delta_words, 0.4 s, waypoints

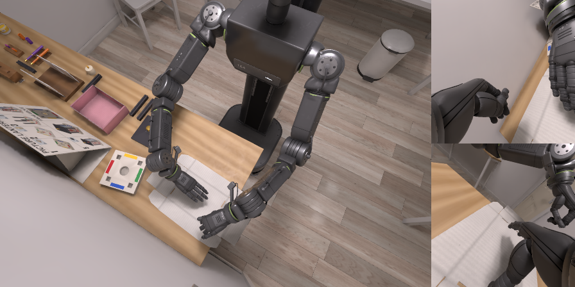R -112 893 183, 2 100 -1, 82 -2 -57, 81, tips 13 -31 88, 20 111 91, 3 122 92, -14 113 91, -29 99 77. L -47 820 33, -31 94 -15, 85 34 41, 0, tips 35 -60 85, 16 -31 92, 4 -32 90, -8 -31 88, -23 -70 92. Base. Camera 1734, -2 93 38, 100 2 0

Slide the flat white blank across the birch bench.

R left 3 down 47 near 2 tipaway 0i500500500m500499501r500499500l500500500 L right 1 tipaway 0t499500500i500500500m500500499r500500500l500500500
